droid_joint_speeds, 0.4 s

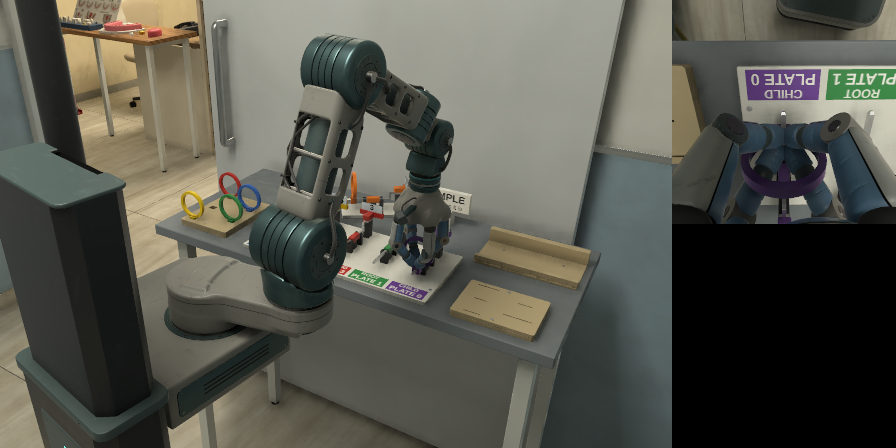R joints 70 -69 14 116 -1 49 -54, 461 -155 61, 1 1 -100, 58 82 2, 3, tips 0 -11 155, 12 0 155, 0 11 155, -12 0 155. Torso joints 573. Base. Camera -460 -725 682, 68 58 -45, 65 -76 1

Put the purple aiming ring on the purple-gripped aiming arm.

[0.00, 0.00, 0.00, 0.00, 0.00, 0.00, 0.00, 0.78, 0.000, -0.095, 0.040, 0.118, 0.000, 0.062, 0.000, 0.121, 0.067, -0.120, 0.000, 0.064, 0.000, 0.000, 0.000, 0.000]
